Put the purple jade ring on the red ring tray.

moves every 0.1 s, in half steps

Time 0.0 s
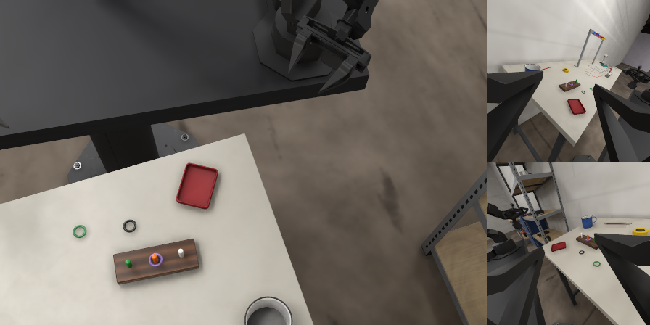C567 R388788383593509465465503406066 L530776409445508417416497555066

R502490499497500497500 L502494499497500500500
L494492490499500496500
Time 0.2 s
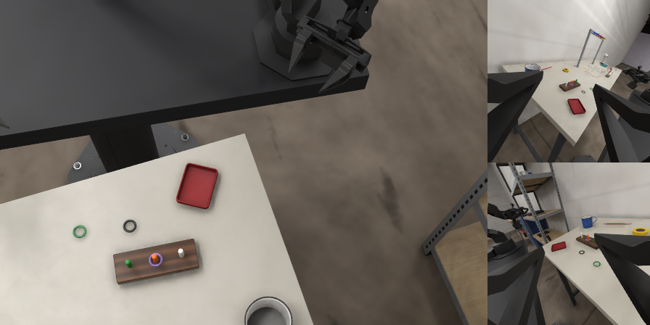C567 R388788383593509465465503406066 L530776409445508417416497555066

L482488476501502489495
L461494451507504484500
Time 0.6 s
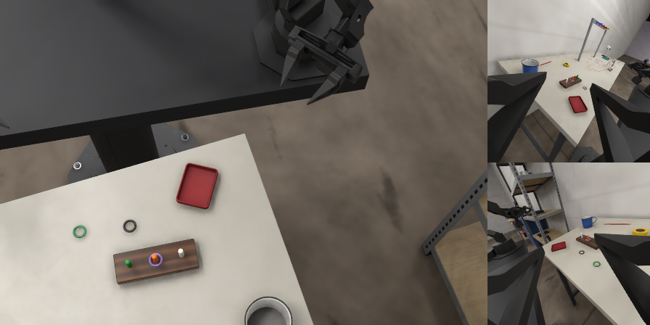C567 R388788383593509465465502406066 L524777401444517419418499557058

L409520399525514471496
L402526397528514471500
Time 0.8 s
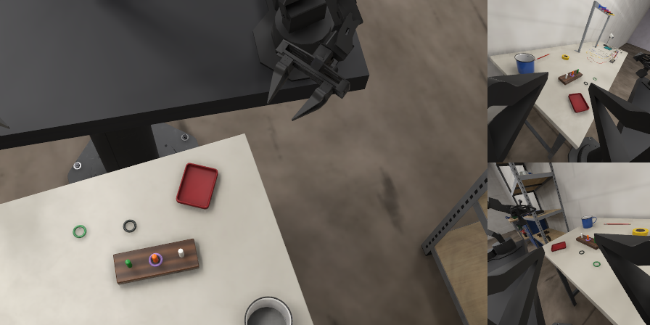C567 R388788383593509465465502406066 L517780394443528423420500560054

L398526398527514469497
L396524399525514468500
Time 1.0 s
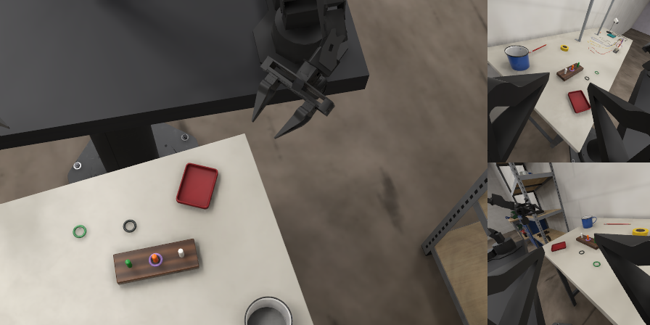C567 R388788383593509465465502406066 L510783386443539428422501562051

L396520397525514468496
L396520394525514468500
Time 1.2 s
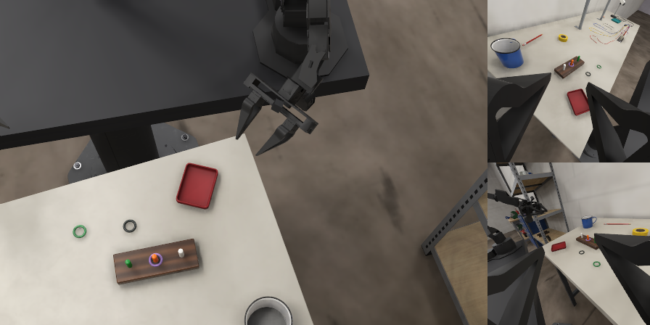C567 R388788383593509465465502406066 L502785379444549434424502565047

L398522395525514468497
L401528396524516466500
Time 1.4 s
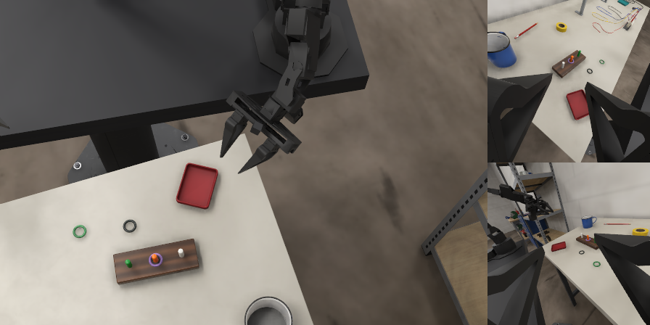C567 R388788383593509465465502406066 L495788371446559440426502568044

L402534397524518466500
L404540400524518466500
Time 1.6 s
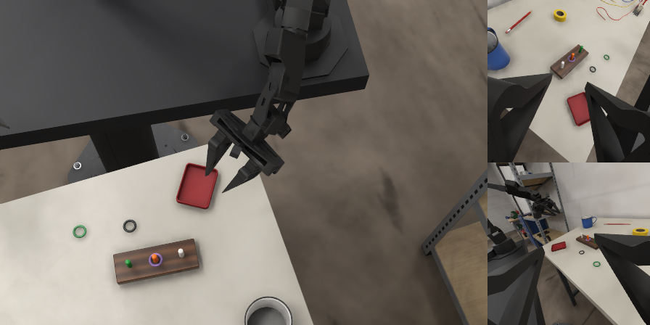C567 R388788383593509465465502406066 L487791363449568447429502571044

L403548404524518466500
L405554407527516467500
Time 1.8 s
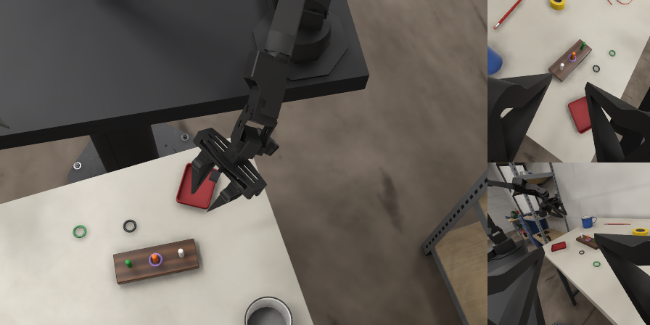C567 R388788383593509465465502406066 L480795356453576455433502574044

L408560408527516467497
L414562411525516468497
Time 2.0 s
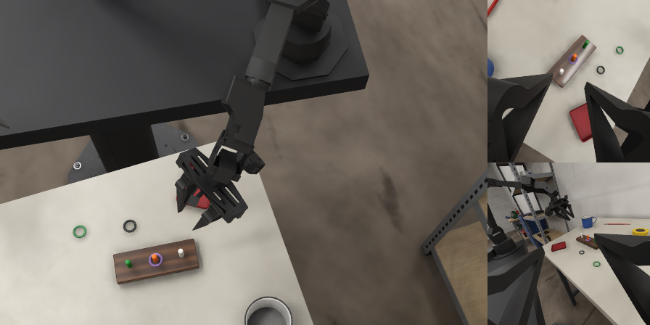C567 R388788383593509465465502406066 L474800349459583463436502576041

L419562414524516469500
L431554428520512475500
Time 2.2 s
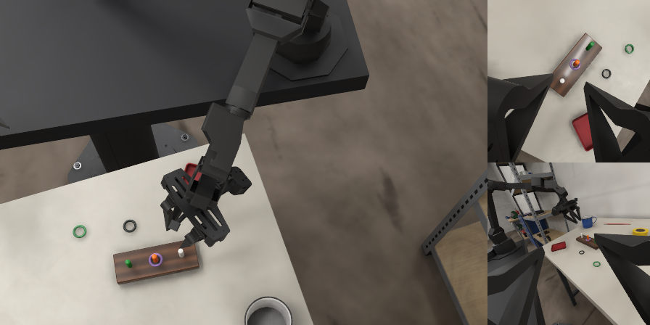C567 R388788383593509465465503406066 L468806342464589471439501579041

L445540445516510481500
L463522463510506487500
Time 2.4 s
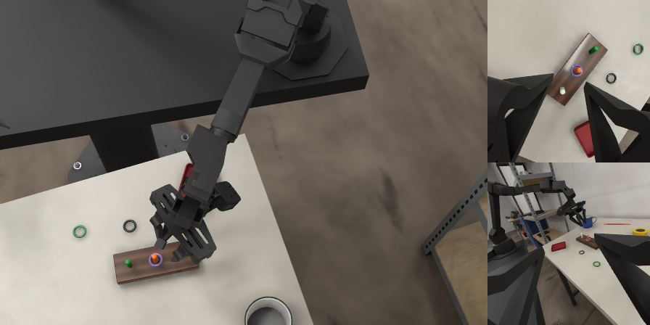C567 R388788383593509465465503406066 L464811338469592477441500581041

hold
hold
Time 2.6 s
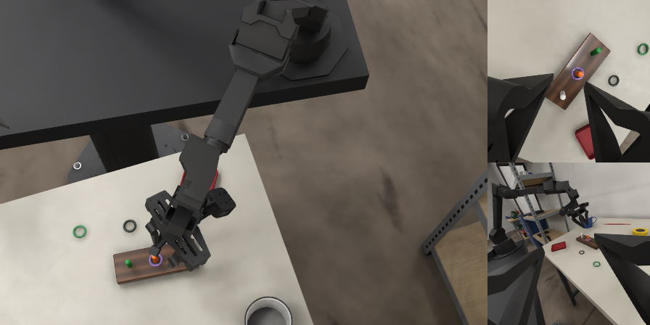C567 R388788383593509465465503406066 L463812337471593479442500581041

hold
L492482497495500504500
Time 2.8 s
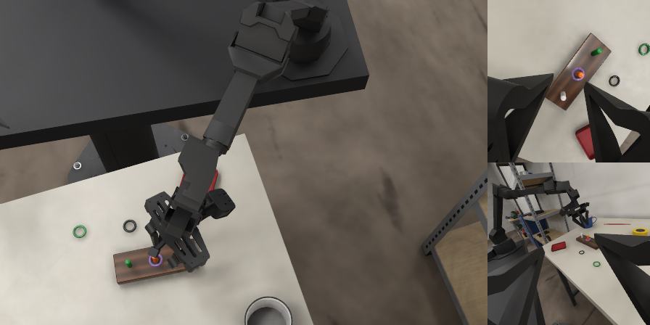C567 R388788383593509465465503406066 L463812337471593479442500581041

L483472501491500508500
L471472506488500510500
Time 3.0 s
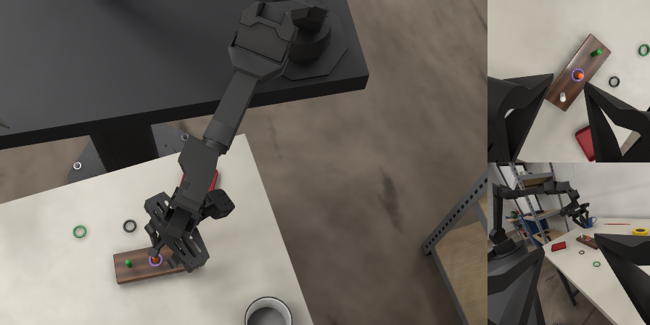C567 R388788383593509465465503406066 L462813337470593478441500581041

L465508514491502511500
L462538517
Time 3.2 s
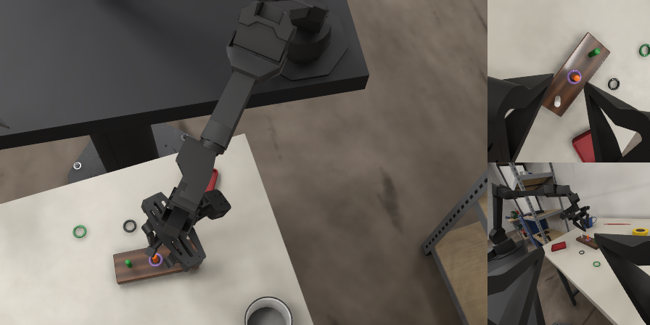C567 R388788383593509465465503406066 L459817338469592478442500581041

L472552513492502506500
L481554508
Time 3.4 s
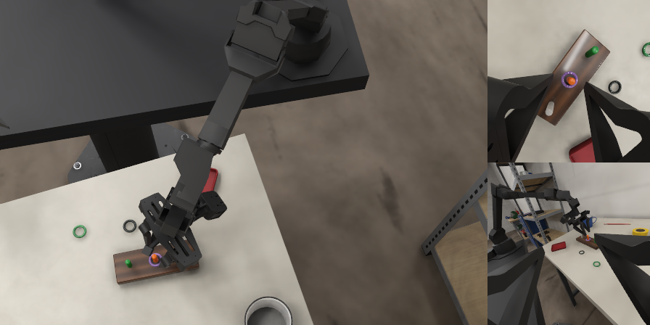C567 R388788383593509465465503406066 L457822339467591476442500582041

L491548505497502503500
L494542502
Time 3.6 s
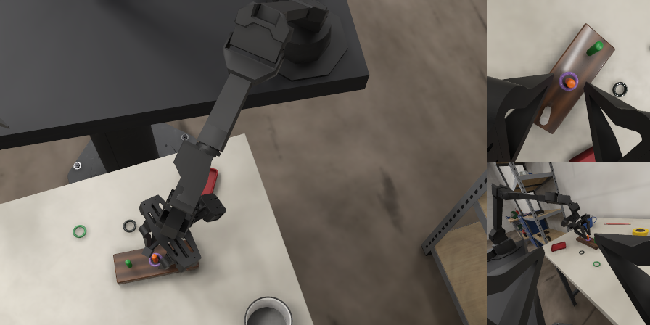C567 R388788383593509465465503406066 L457826340467591476442500582041

L496530501
L494520500
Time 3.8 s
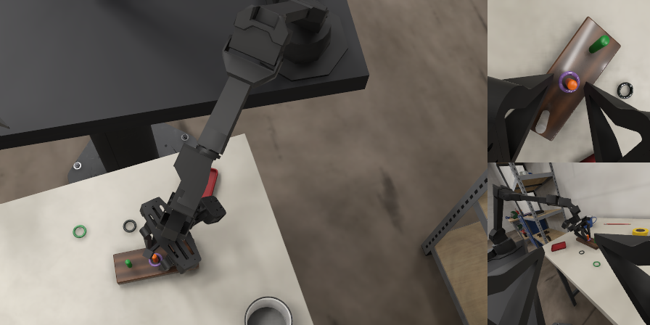C567 R388788383593509465465503406066 L457829340467591476443500582041

L496510498
hold
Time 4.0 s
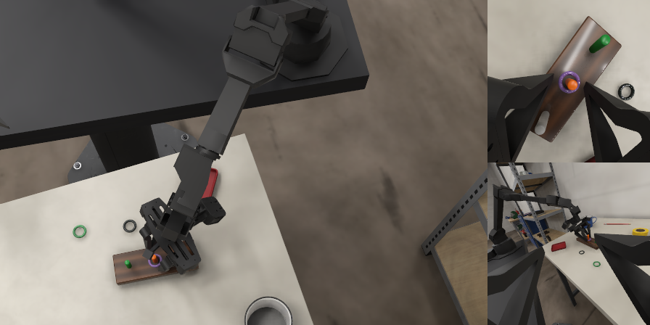C567 R388788383593509465465503406066 L457829339466591476443501582041

hold
L497506503500500500482
hold
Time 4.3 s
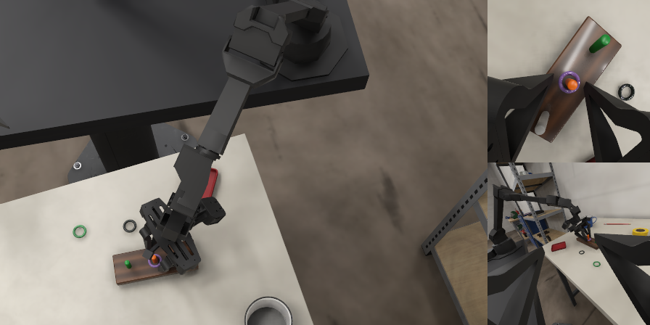C567 R388788383593509465465503406066 L457829339466591476443501582041

hold
L498506504500500500492
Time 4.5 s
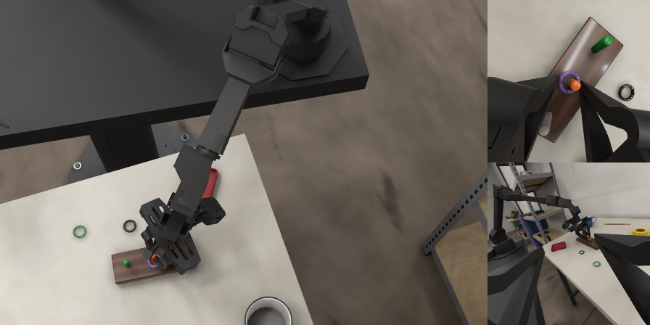C567 R388788383593509465465503406066 L456829339466591475443501582027

hold
hold
L500506506503500500504
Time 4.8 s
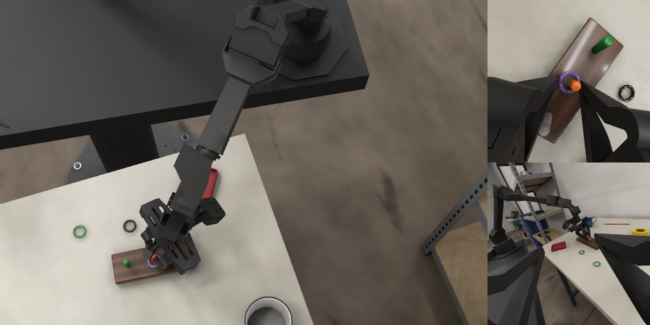C567 R388788383593509465465503406066 L456829339466591475442501582027

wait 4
L494456500494500502500
L490410495488500505500
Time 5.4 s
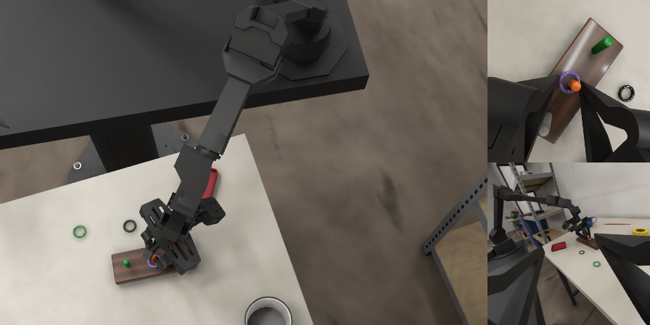C567 R388788383593509465465503406066 L456829339466591475442501582027

L489378496487500506500
L490352498
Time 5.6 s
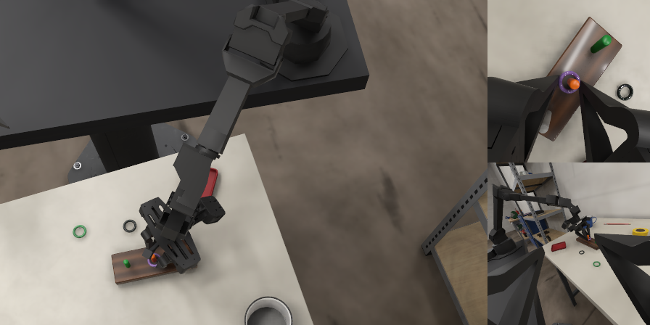C567 R388788383593509465465503406066 L456827340467591475442501582027

L500350513487502506500
L513368536491502505500
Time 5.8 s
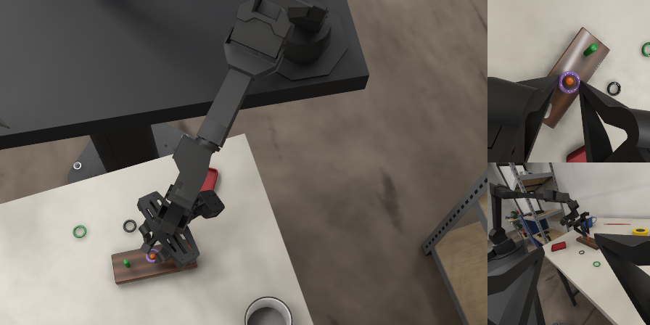C567 R388788383593509465465503406066 L456820340466591475442501582027

L528398570
L542428598494502502500
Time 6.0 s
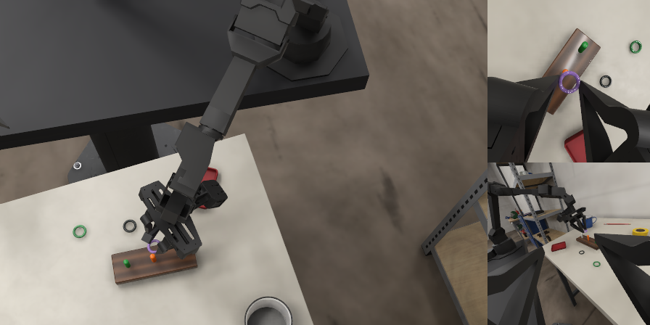C567 R388788383593509465465503406066 L458815345467591475443501582027

L549448616494500502500
L552460626494500502500
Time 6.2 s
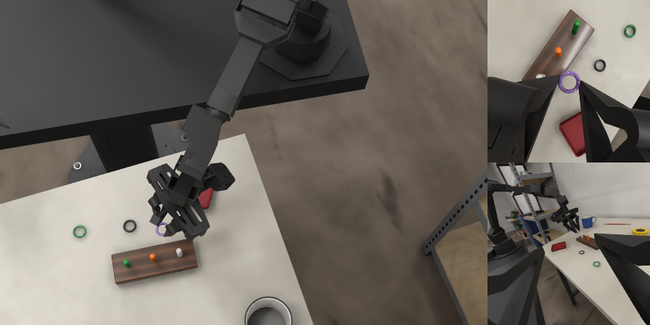C567 R388788383593509465465503406066 L462814353467592476443501582027

L556468628494500502500
L555476624494500502500
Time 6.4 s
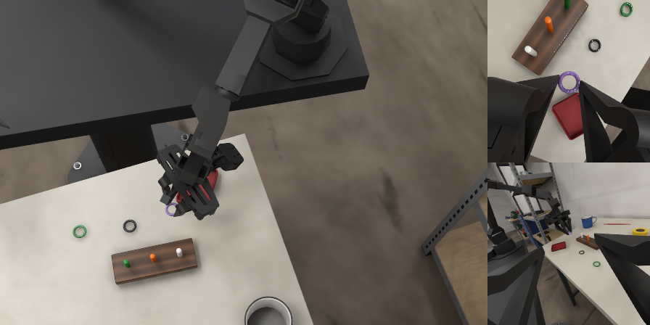C567 R388788383593509465465503406066 L467815364468592477443500582027

L550494608494500502500
L539514585494500502500
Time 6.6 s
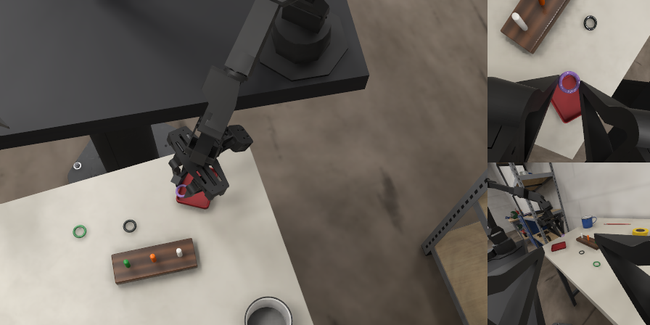C567 R388788383593509465465503406066 L471816373469592478442500582027

L525536557497500500500
L513548534500500500500
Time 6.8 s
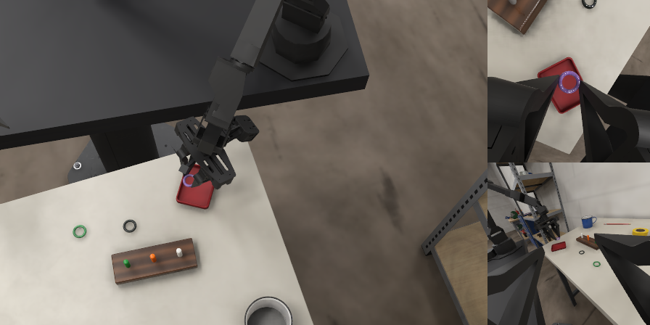C567 R388788383593509465465503406066 L474820379470593478442500582027

L503532516
hold
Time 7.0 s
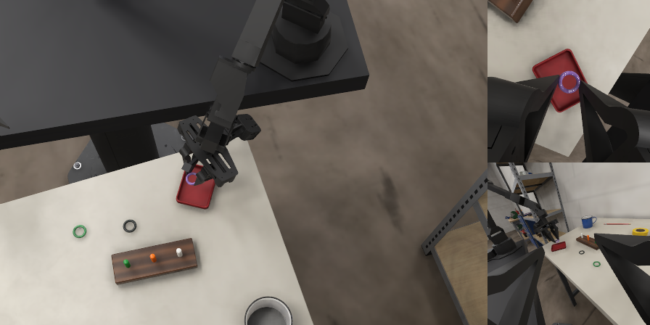C567 R388788383593509465465503406066 L475823380470593478442500582027

L498510504500500500500
hold
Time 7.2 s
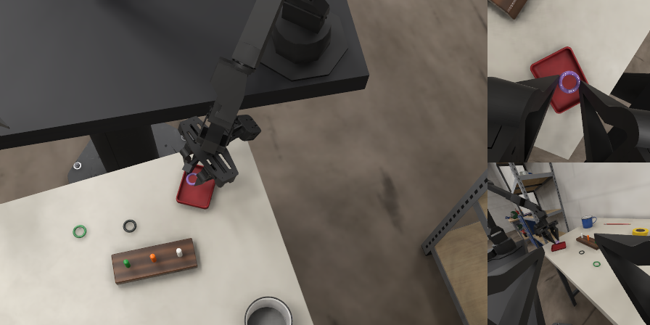C567 R388788383593509465465503406066 L475824381470593478442500582027

hold
L500512500
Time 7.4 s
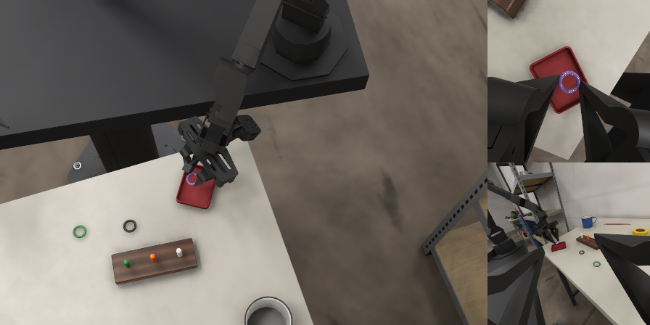C567 R388788383593509465465503406066 L475825381470593478442500582027

L503524500
L504534499
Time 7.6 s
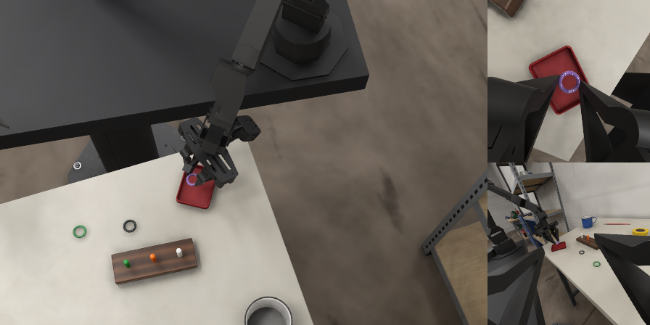C567 R388788383593509465465503406066 L475826381470593478442500582027

L507538499
L506534498
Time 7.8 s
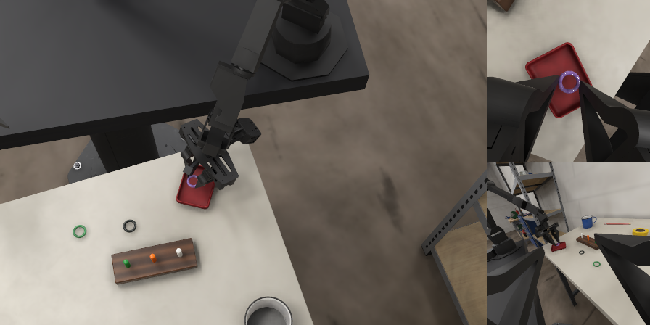C567 R388788383593509465465503406066 L475828381470593478443500582027

L506528498
L503518497
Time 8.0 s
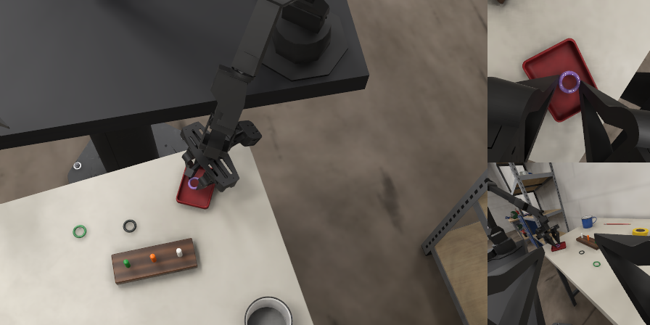C567 R388788383593509465465503406066 L475831381470593478443500582027

L503510497
hold
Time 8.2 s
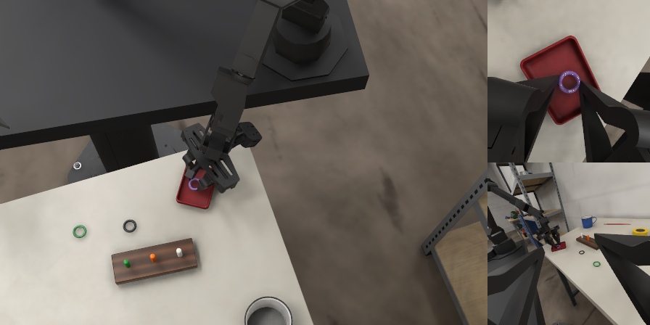C567 R388788383593509465465503406066 L475832381470593479443500582027

hold
L502500499500500500510
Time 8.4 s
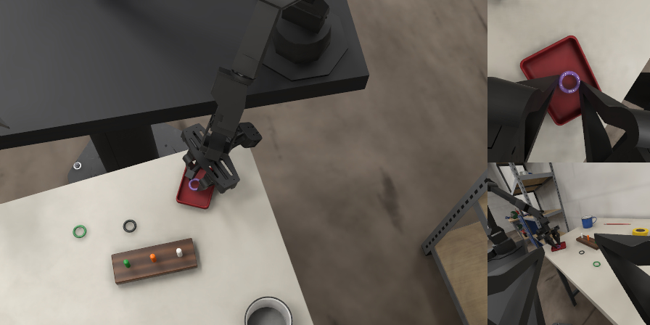C567 R388788383593509465465503406066 L476833381470593478443500582027

L502500499500500500509
L500494497498500501500
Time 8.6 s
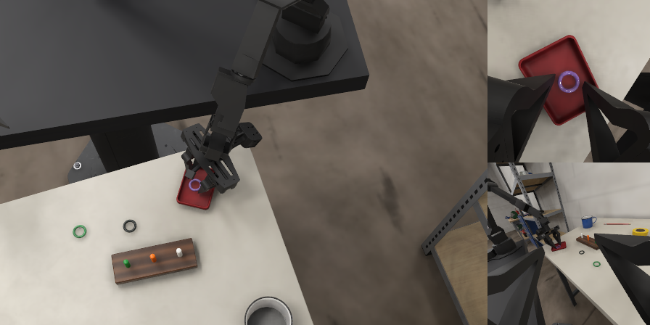C567 R388788383593509465465503406066 L476833381470593478443500582036

L497464490494500502500
L494428484491500505500
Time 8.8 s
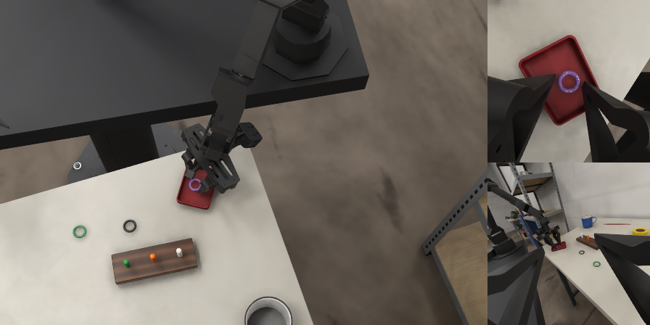C567 R388788383593509465465503406066 L476833381470593479443500582036

L500398487490500506500
L504374489
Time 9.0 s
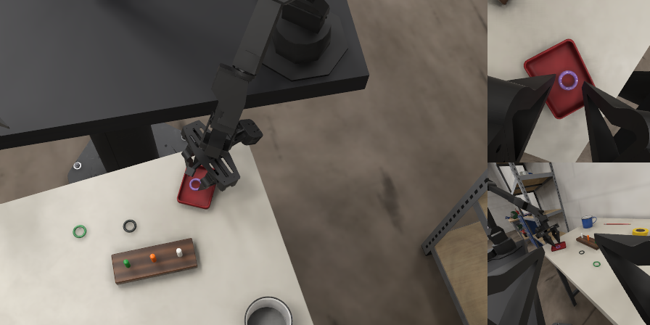C567 R388788383593509465465503406066 L476828381470593479443500582036

L513366497
L521370503
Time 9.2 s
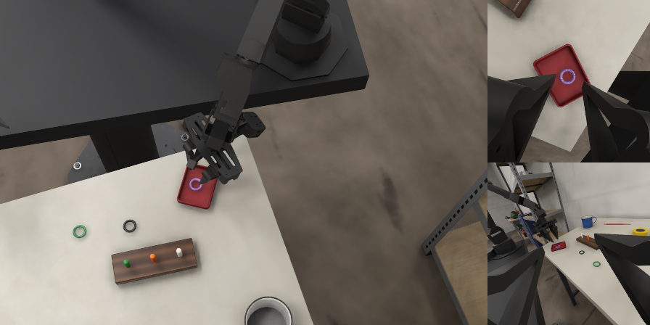C567 R388788383593509465465503406066 L477820382469593478443500582036

L522384505
L518402503
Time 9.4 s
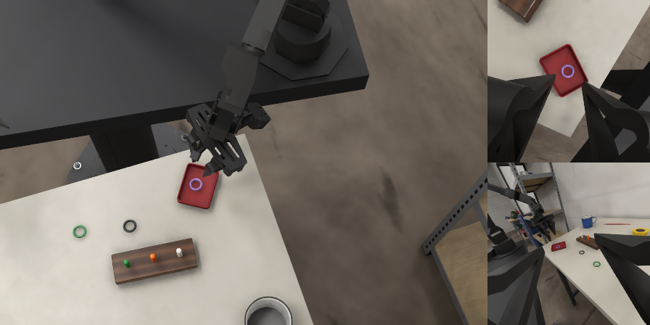C567 R388788383593509465465503406066 L479814383469592478443501582036

L512428498
L503446495
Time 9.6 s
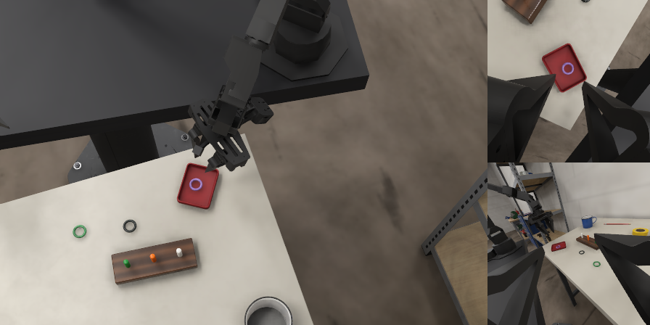C567 R388788383593509465465503406066 L480811384469592478443501582036

hold
hold
